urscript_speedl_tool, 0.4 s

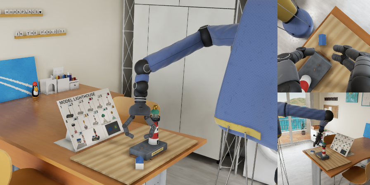R 25 682 1626, -1 94 -35, -100 0 3, 49, tips 0 -37 160, 15 35 161, -15 35 161. Base. Camera 834, 1 26 96, 100 -4 0

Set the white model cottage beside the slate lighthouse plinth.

speedl(in_tool([0.032, -0.014, 0.162, 0.02, 0.05, -0.08]), a=5)
rq_move(173)
set_thumb([0.000, 0.000, 0.000])
set_index([0.000, 0.000, 0.000])
set_middle([0.000, 0.000, 0.000])
set_base([0.000, 0.000, 0.000])
